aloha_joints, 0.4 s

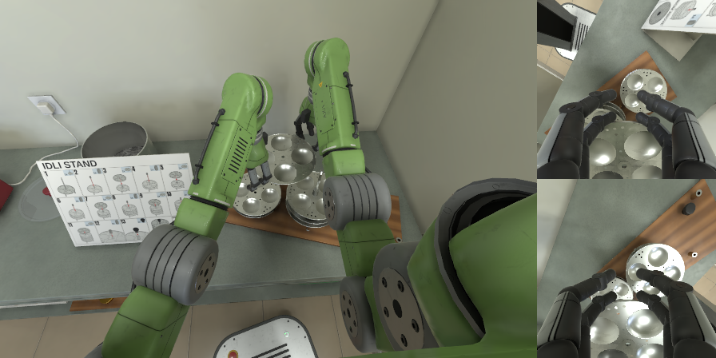R joints 13 6 81 28 118 148 -93, 556 -318 262, 3 -4 -100, -95 -32 -1, 27, tips 18 -22 147, 18 22 147, -18 22 147, -18 -23 147. L joints -38 15 73 24 116 151 -7, 484 -105 260, -1 4 -100, 95 32 0, 27, tips 18 22 146, 18 -22 146, -18 -23 147, -18 22 147. Torso joints 775. Base. Camera 103 -25 811, 54 -18 -82, -32 -95 0
[-0.656, 0.266, 1.279, 0.415, 2.019, 2.636, -0.118, 0.22, 0.018, 0.022, 0.146, 0.018, -0.022, 0.146, -0.018, -0.023, 0.147, -0.018, 0.022, 0.147, 0.232, 0.096, 1.413, 0.495, 2.059, 2.584, -1.622, 0.22, 0.018, -0.022, 0.147, 0.018, 0.022, 0.147, -0.018, 0.022, 0.147, -0.018, -0.023, 0.147, 0.775, 0.000, 0.000, 0.000]

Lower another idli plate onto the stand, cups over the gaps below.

[-0.753, 0.386, 1.159, 0.399, 2.071, 2.584, -0.156, 0.22, 0.018, 0.022, 0.146, 0.018, -0.022, 0.146, -0.018, -0.020, 0.146, -0.018, 0.021, 0.147, 0.389, -0.075, 1.566, 0.524, 2.009, 2.644, -1.645, 0.22, 0.018, -0.022, 0.147, 0.018, 0.022, 0.147, -0.018, 0.020, 0.146, -0.018, -0.020, 0.146, 0.775, 0.000, 0.000, 0.000]
